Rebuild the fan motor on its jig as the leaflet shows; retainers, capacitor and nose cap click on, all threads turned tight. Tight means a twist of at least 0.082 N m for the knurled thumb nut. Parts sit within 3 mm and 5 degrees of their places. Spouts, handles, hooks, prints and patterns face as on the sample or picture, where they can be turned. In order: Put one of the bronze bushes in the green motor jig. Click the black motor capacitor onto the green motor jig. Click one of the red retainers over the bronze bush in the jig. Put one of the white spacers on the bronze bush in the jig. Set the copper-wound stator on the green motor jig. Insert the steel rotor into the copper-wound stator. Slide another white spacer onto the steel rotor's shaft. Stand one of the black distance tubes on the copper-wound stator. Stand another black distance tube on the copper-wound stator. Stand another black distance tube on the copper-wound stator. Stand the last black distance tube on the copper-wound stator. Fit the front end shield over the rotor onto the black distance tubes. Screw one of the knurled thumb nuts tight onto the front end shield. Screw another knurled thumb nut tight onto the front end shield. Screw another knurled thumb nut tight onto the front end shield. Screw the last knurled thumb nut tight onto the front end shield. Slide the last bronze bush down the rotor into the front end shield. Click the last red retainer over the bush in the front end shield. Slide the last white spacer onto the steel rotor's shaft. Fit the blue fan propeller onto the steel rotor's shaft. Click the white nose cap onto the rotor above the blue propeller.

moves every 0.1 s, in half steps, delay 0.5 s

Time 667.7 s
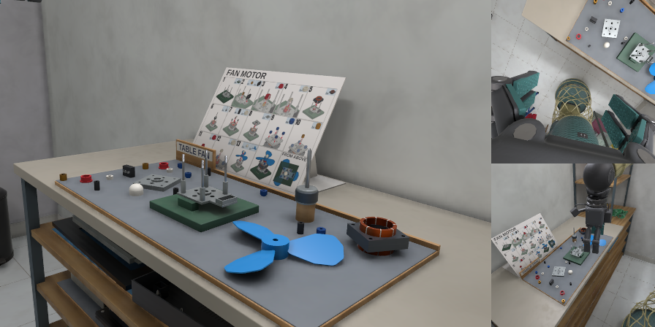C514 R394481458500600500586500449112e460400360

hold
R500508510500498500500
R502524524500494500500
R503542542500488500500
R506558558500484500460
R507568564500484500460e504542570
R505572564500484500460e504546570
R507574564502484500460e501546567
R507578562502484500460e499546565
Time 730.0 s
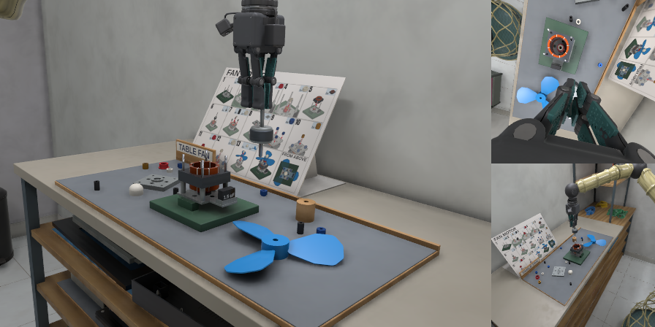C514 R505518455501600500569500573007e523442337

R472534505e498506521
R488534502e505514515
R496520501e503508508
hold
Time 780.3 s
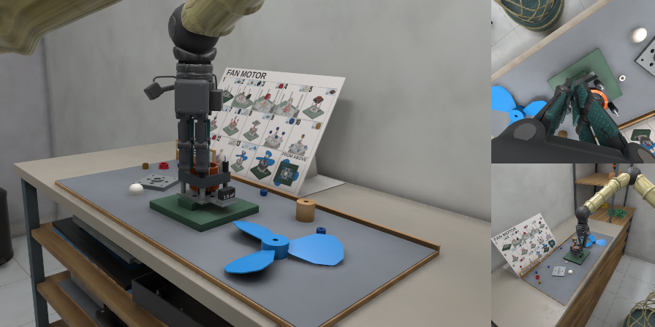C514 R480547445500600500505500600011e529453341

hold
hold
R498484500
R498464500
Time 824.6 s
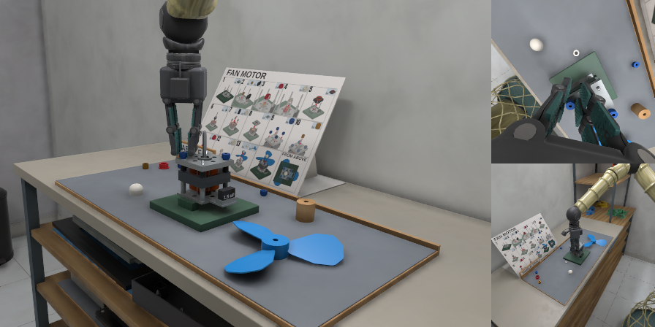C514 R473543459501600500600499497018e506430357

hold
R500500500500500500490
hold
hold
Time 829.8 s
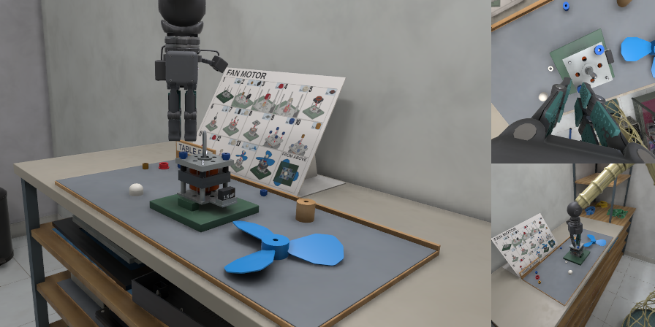C514 R472536461500600500516500401018e481410360

R482536596502428500500e507578576
R484536594502428500500e501580575
R484538594502428500500e495582574
R484540592502430500500e488584573
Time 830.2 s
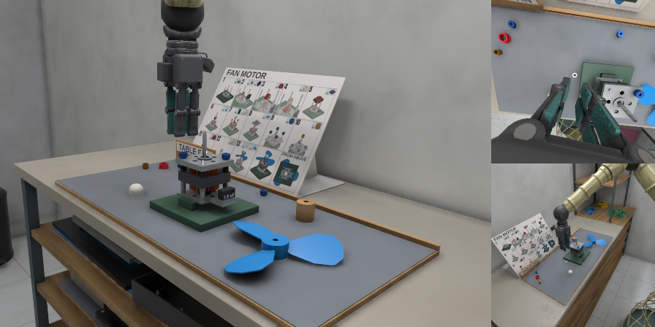C514 R469539481500600499563499422023e487423374

R484542592502432500500e482584572
R484542592502432500500e474586572
R484542584502436500500e469582564
R486540571502444500500e467574554
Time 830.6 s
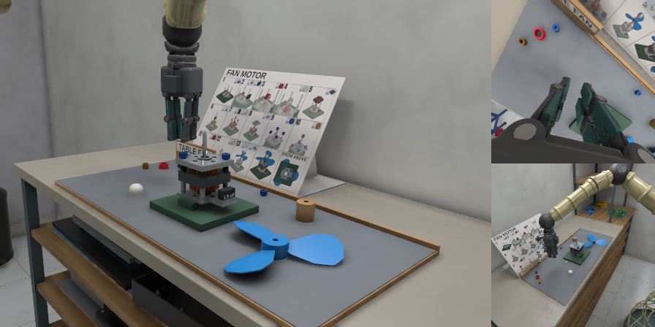C514 R465547504500600499596500472022e488445395

R489532555502460500500e471556542
R492524534504476499500e484536525
R495514515504488499500
R499504504502496500500
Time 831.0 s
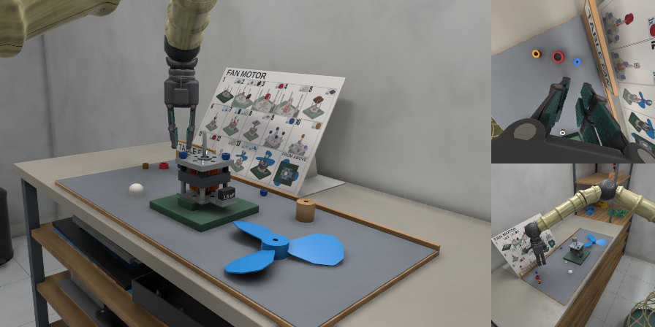C514 R462555522500600499599501517022e484459407

hold
hold
hold
hold
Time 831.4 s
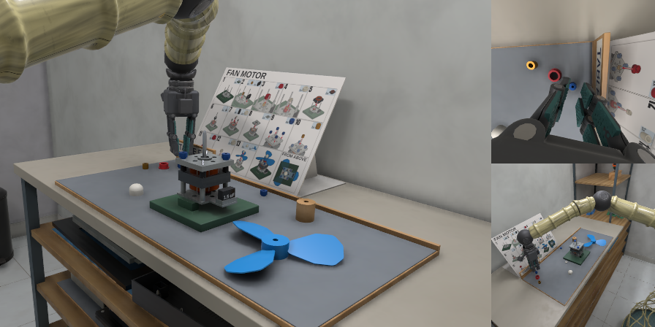C514 R460562532500600499591501542022e478472417

hold
hold
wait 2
R500514498
R497526496
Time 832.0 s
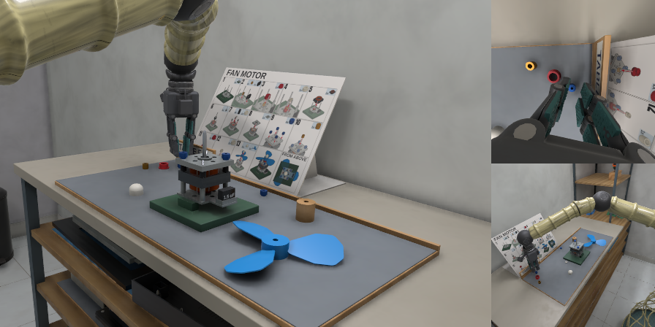C514 R460562532500600500590500543022e478473417

R497532496
R500530498
R500520500
R500510500
R500504500
hold
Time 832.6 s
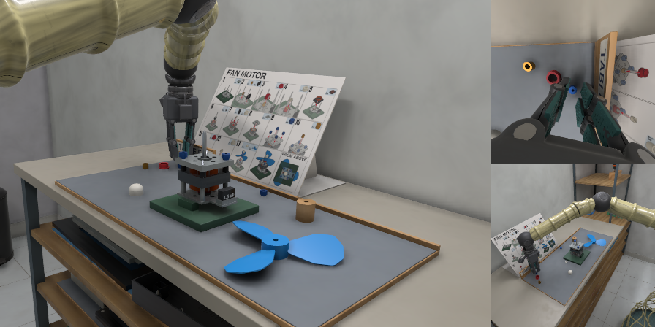C514 R460566532500600500590500543022e479474417

R500500500500500498486
hold
R498498500500500500500
hold
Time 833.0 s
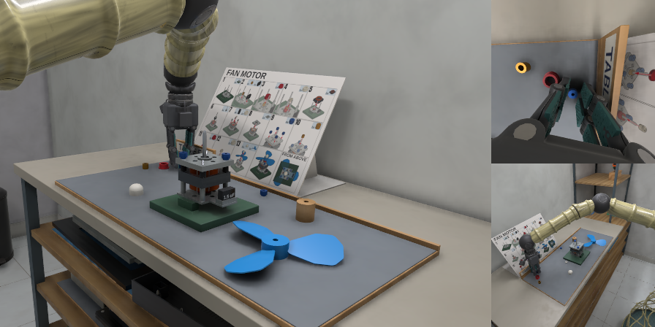C514 R460569531500600500590500543022e479476418

hold
hold
R500488498
R501476496500498500500
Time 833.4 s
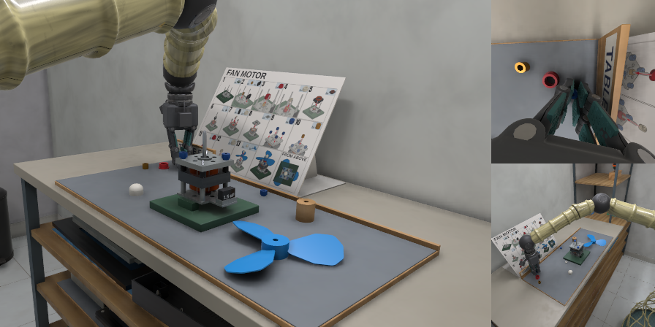C514 R460569532500600500590500543010e478476418

R508470478500490500500
R515470457500482500500
R522466437500472500500e556458448
R526462427500466500500e564458438
R527460422498466500500e562458434
